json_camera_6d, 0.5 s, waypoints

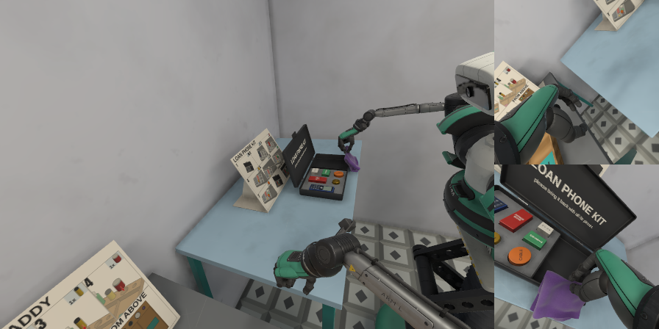R 546 -76 1250, 16 89 43, -86 -9 50, 0, tips 12 34 124, 22 47 125, 6 51 126, -10 43 56, -22 42 50. L 125 302 568, 15 89 43, 74 19 -64, 34, tips 15 -22 124, 24 -72 126, 6 -71 125, -10 -40 66, -21 -39 59. Base. Camera 669, -15 -89 -44
{"right": {"position": [0.546, -0.076, 1.250], "rotation": [-0.480, 0.450, -0.753, -0.863, -0.089, 0.496], "gripper": 0.000, "thumb": [0.012, 0.034, 0.124], "index": [0.022, 0.047, 0.125], "middle": [0.006, 0.051, 0.126], "ring": [-0.010, 0.043, 0.056], "little": [-0.022, 0.042, 0.050]}, "left": {"position": [0.125, 0.302, 0.568], "rotation": [0.655, -0.412, 0.633, 0.741, 0.190, -0.644], "gripper": 0.034, "thumb": [0.015, -0.022, 0.124], "index": [0.024, -0.072, 0.126], "middle": [0.006, -0.071, 0.125], "ring": [-0.010, -0.040, 0.066], "little": [-0.021, -0.039, 0.059]}, "base": [0.000, 0.000, 0.000]}

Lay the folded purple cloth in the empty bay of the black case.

{"right": {"position": [0.482, -0.054, 1.303], "rotation": [-0.436, 0.457, -0.775, -0.895, -0.131, 0.426], "gripper": 0.000, "thumb": [0.016, 0.047, 0.121], "index": [0.022, 0.045, 0.124], "middle": [0.005, 0.044, 0.122], "ring": [-0.011, 0.043, 0.056], "little": [-0.021, 0.041, 0.051]}, "left": {"position": [0.125, 0.302, 0.568], "rotation": [0.656, -0.413, 0.631, 0.740, 0.189, -0.646], "gripper": 0.035, "thumb": [0.015, -0.022, 0.124], "index": [0.024, -0.072, 0.126], "middle": [0.006, -0.072, 0.125], "ring": [-0.010, -0.040, 0.065], "little": [-0.021, -0.039, 0.059]}, "base": [0.000, 0.000, 0.000]}
